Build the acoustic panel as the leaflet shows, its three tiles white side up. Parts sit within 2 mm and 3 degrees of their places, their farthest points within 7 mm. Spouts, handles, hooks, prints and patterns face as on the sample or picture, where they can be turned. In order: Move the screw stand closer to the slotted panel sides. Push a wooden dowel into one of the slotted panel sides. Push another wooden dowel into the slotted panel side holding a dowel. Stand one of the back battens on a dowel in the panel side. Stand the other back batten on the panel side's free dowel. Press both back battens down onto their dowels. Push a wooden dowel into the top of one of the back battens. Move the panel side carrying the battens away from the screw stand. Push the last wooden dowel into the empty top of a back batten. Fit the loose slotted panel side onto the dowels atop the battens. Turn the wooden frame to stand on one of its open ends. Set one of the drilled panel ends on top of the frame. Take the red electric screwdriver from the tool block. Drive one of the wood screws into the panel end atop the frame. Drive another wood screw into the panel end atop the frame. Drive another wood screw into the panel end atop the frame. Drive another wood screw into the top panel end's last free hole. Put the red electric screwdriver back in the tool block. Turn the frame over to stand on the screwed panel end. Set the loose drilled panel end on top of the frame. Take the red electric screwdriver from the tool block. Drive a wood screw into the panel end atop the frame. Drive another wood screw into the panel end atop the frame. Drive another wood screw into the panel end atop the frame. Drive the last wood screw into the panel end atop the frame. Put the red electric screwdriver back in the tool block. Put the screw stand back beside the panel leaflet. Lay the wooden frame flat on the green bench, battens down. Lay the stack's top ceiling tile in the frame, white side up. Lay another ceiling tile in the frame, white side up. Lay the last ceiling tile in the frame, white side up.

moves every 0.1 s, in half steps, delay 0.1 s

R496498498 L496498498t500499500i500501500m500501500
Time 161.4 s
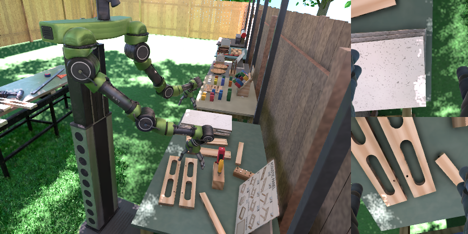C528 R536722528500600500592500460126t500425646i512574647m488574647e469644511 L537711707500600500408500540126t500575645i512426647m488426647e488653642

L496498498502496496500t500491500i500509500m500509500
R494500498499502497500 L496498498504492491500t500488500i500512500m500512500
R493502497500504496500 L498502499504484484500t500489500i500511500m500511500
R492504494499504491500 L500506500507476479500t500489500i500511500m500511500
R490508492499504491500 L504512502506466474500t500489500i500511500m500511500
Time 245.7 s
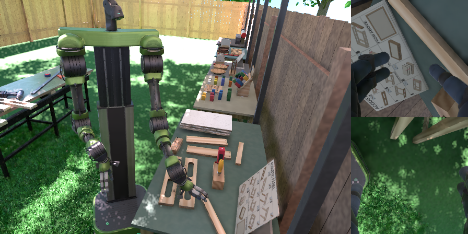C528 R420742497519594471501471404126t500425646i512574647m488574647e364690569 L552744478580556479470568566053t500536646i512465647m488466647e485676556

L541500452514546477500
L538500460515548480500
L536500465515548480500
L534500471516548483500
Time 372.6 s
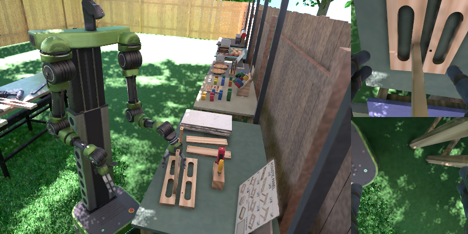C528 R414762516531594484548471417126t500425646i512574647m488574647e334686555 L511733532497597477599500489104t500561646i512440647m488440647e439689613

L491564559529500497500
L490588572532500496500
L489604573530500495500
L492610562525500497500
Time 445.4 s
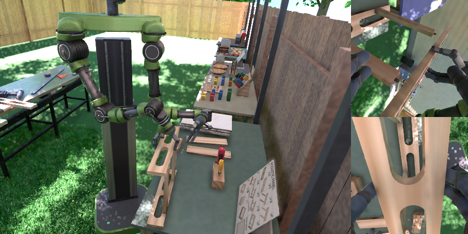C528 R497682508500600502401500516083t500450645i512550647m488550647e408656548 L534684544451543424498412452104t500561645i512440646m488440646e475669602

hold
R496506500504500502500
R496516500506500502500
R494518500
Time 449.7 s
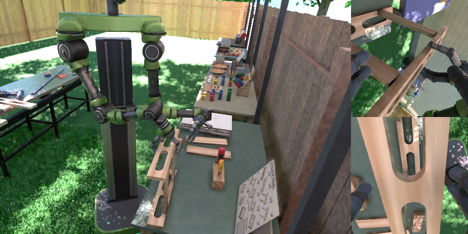C528 R497685508500600505401500516105t500439645i512560646m488560647e408656548 L533683542453550427495416446104t500561645i512440646m488440646e473670602

R509430478499492493500 L449446440539490475500
R521434459498484490500 L441450443540490476500
R530442443496478488500 L438456451540490476500
R537456431497474486500 L438464461540490476500
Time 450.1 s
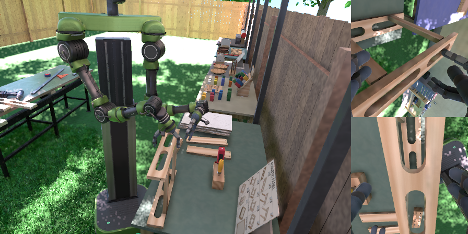C528 R499675505504600504401503512105t500439645i512560646m488560647e412653544 L526676534464569437488430430104t500561645i512440646m488440646e467669604

R542466424496472483500 L439470470541488474500
R544476421497472481500 L442478478539488473500
R545486421495472481500 L441482485539488473500
R543498422497472481500 L444490490539490473500
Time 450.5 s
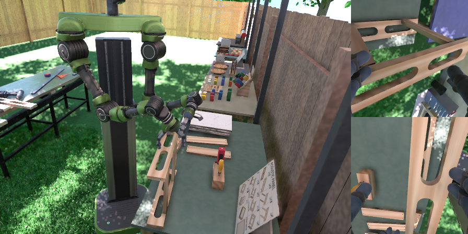C528 R506670493511599504401511497105t500439645i512560646m488560647e416646536 L518673529477585453484449415104t500561645i512440646m488440646e463669607

R540510428497474481500 L445494492540490476500
R530526443497480486500 L450504496538490477500
R520538461498486490500 L455512499535490478500
R510540480 L467524502524494484500
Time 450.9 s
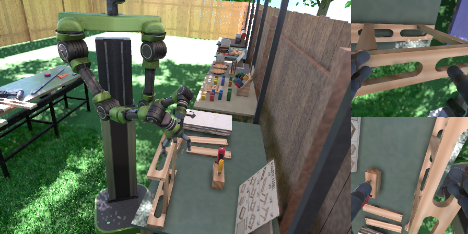C528 R513672482519598504403519484105t500439645i512560646m488560647e419640529 L510673528491595471483470406104t500561645i512440646m488440646e463669611

R503534493 L480532502
R498522499499498497500 L490528502506498496500
hold
hold
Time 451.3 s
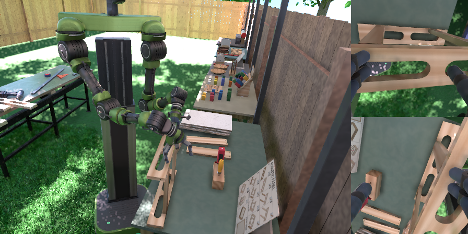C528 R514677481520598504404521482105t500439645i512560646m488560647e419640529 L507677528497598479484479404104t500561645i512440646m488440646e462668613

hold
hold
hold
hold
R497498503
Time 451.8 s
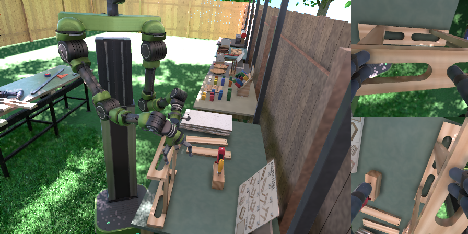C528 R514677481521598504404521481105t500439645i512560646m488560647e419640529 L508678528497598479484479403104t500561645i512440646m488440646e462668613

hold
L498500504
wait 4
R497508501 L497508501
R497518501 L497516501
R497526501 L498524499
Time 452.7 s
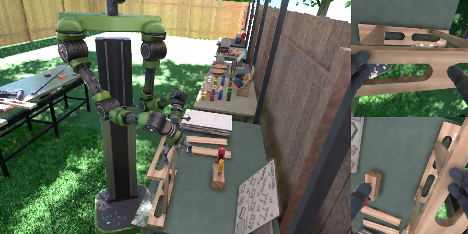C528 R514678481521598504404521481105t500439645i512560646m488560647e419640529 L508679528497598480484479403104t500561645i512440646m488440646e461668614

R497528501500502500500 L498526499
R497526501 L498524499
R497526501 L498528499
R499530502500500500500 L499532497
